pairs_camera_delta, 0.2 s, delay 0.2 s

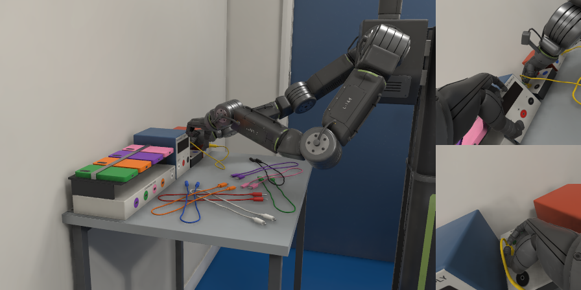R -146 10 1505, -65 58 -49, -67 -13 73, 0, tips 15 31 89, 16 45 90, 5 38 53, -9 36 47, -19 35 43. L -70 -11 1369, -30 80 52, 62 58 -54, 44, tips 13 0 101, 13 -78 102, 6 -36 63, -8 -34 56, -17 -33 50. Base. Camera 1255, 1 -97 -24

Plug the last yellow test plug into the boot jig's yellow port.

R: position x=+2 y=+11 z=+4 rotation rx=+0.0 ry=+0.3 rz=-0.4 thumb thumb_x=+0 thumb_y=+6 thumb_z=-2 index index_x=+1 index_y=-5 index_z=-2 middle middle_x=+0 middle_y=+0 middle_z=+0 ring ring_x=+0 ring_y=+0 ring_z=+0 little little_x=+0 little_y=+0 little_z=+1 | L: position x=-1 y=+1 z=+1 rotation rx=+0.0 ry=+0.0 rz=-0.1 thumb thumb_x=+0 thumb_y=-1 thumb_z=+0 index index_x=+0 index_y=+0 index_z=+0 middle middle_x=+0 middle_y=+0 middle_z=+0 ring ring_x=+0 ring_y=+0 ring_z=+0 little little_x=+0 little_y=+0 little_z=+0 | base forward=+0 left=+0 turn_left=+0.0
